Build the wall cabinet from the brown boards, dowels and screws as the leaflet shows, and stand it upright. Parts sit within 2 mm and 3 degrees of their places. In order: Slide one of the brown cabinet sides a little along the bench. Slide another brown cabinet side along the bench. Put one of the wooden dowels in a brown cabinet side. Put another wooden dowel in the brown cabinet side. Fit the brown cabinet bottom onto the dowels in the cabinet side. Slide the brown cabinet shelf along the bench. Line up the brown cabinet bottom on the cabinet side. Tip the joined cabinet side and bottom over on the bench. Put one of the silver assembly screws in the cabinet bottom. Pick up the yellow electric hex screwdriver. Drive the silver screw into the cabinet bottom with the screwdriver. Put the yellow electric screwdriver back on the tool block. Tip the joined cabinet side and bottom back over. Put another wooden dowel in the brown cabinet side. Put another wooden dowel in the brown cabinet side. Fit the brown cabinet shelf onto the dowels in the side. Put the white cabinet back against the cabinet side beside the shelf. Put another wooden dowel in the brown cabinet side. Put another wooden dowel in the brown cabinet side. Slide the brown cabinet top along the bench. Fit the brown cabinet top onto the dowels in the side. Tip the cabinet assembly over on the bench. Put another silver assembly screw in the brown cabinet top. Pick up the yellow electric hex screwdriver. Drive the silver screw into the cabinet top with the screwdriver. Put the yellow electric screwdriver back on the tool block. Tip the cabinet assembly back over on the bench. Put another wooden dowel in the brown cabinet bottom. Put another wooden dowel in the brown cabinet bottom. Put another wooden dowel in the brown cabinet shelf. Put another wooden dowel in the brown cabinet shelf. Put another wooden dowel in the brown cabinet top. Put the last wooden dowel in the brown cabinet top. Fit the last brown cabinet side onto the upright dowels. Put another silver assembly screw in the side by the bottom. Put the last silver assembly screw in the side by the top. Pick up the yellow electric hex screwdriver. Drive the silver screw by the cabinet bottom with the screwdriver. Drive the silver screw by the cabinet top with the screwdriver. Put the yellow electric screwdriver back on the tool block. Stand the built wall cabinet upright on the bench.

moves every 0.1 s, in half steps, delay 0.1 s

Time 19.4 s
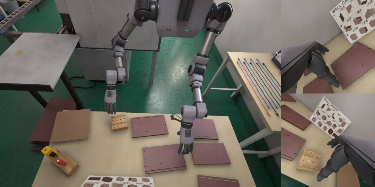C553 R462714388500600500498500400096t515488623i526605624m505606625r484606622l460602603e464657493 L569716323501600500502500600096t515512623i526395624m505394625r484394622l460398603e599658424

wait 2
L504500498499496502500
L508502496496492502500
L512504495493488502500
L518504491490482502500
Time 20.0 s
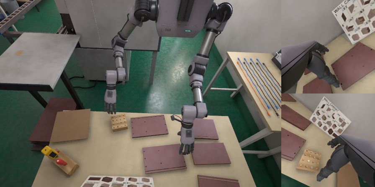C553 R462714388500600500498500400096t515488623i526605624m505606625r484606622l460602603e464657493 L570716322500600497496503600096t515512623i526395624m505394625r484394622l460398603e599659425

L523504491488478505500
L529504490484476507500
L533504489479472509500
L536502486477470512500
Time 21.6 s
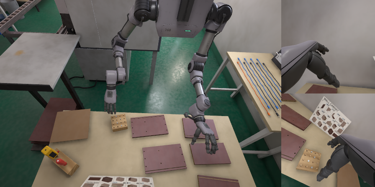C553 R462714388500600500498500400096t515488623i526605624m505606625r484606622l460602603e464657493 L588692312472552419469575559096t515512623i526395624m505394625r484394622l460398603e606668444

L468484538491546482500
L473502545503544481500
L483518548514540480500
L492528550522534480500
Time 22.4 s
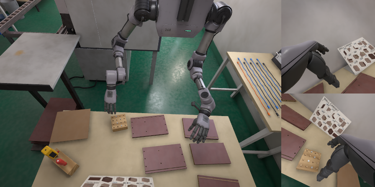C553 R462714388500600500498500400096t515488623i526605624m505606625r484606622l460602603e464657493 L584701334456577454523559577096t515512623i526395624m505394625r484394622l460398603e608671454

L531532541529504478500
L532526537527502481500
L533522533525500482500
L529518527521498484500
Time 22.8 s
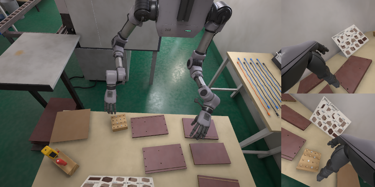C553 R462714388500600500498500400096t515488623i526605624m505606625r484606622l460602603e464657493 L592708343468591473532538587096t515512623i526395624m505394625r484394622l460398603e608671456

L522512521516498487500
L517508517512498489500
L511504509
L505504504503500497500
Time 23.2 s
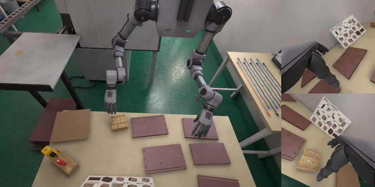C553 R462714388500600500498500400096t515488623i526605624m505606625r484606622l460602603e464657493 L596710346475595480533528590096t515512623i526395624m505394625r484394622l460398603e608671457

hold
hold
hold
B501500500
B508499501
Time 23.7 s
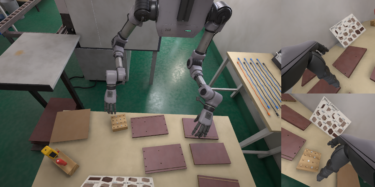C553 R462714388500600500498500400096t515488623i526605624m505606625r484606622l460602603e464657493 L596710347475595481533527590096t515512623i526395624m505394625r484394622l460398603e608671457

B520498502
B534497502
L500496494 B545496503
B553496504
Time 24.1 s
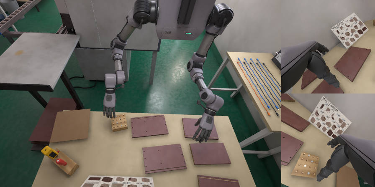C553 R461714375500600500498500400096t515488623i526605624m505606625r484606622l460602603e462657480 L596710334476595480533527591096t515512623i526395624m505394625r484394622l460398603e606671445

B561495505
B563495505
B565495505
B562495505
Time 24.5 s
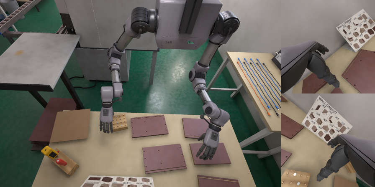C553 R460714346500600500500500400096t515488623i526605624m505606625r484606622l460602603e460657451 L595710307476595480531527591096t515512623i526395624m505394625r484394622l460398603e604671418

B558495505
B552496504
B543497503
B531497502
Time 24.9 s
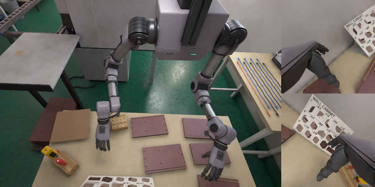C553 R459714322500600500501500400096t515488623i526605624m505606625r484606622l460602603e458657427 L595710285476595480530527591096t515512623i526395624m505394625r484394622l460398603e603671396

B518498502
hold
hold
hold
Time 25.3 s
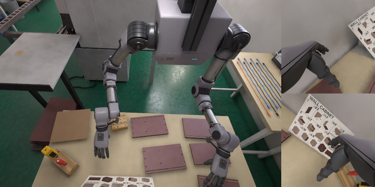C553 R459714317500600500501500400096t515488623i526605624m505606625r484606622l460602603e457657422 L595710281476595480530527592096t515512623i526395624m505394625r484394622l460398603e602671392

hold
hold
hold
hold
R500506500e500506500 L500506500e500506500
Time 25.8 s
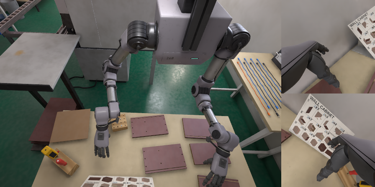C553 R459714318500600500501500400096t515488623i526605624m505606625r484606622l460602603e457657423 L595710281476595480530527592096t515512623i526395624m505394625r484394622l460398603e602671392

R500522500e500522500 L500522500e500522500
R500536500e500536500 L500536500e500538500
R500540500e497542500 L500540500e500542500
R500532500e497534500 L500532500e500534500
